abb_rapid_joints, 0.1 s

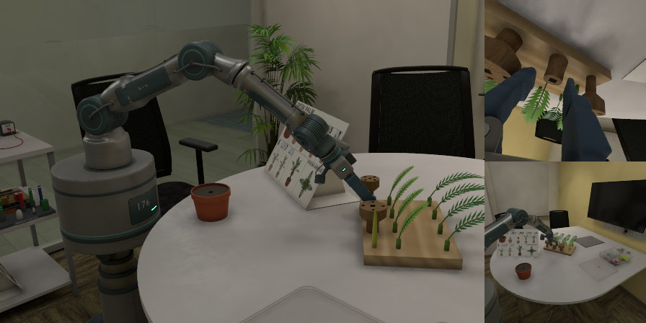R joints -5 60 68 43 23 -62, 854 144 95, 53 32 -79, -52 85 0, 50. Torso joints 145. Base. Camera 1189 -1202 652, -45 84 -31, 89 46 -5
MoveAbsJ [-5.4,59.9,67.5,43.1,23.0,-61.8], vmax, fine, tool0;
g_MoveTo 50.0;
Set_torso [144.6];
Set_base [0.0,0.0,0.0];

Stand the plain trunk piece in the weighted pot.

MoveAbsJ [-5.7,62.9,63.6,41.7,23.5,-60.1], vmax, fine, tool0;
Set_base [0.3,0.0,0.0];
